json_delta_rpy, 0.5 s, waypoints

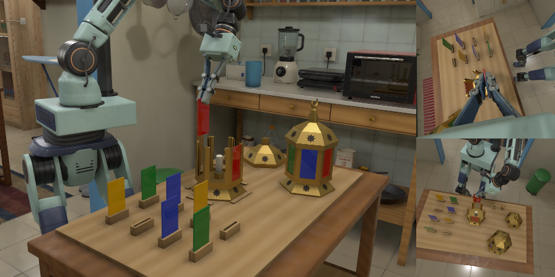R 427 200 281, 14 -47 -87, -96 -27 -1, 3. Camera 1311 -483 480, -75 60 -28, 62 79 2

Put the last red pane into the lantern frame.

{"arm": {"position": {"x": -3.0, "y": 7.8, "z": 0.1}, "rotation": {"roll": 0.3, "pitch": 0.2, "yaw": 0.0}, "grip": 0.00}}
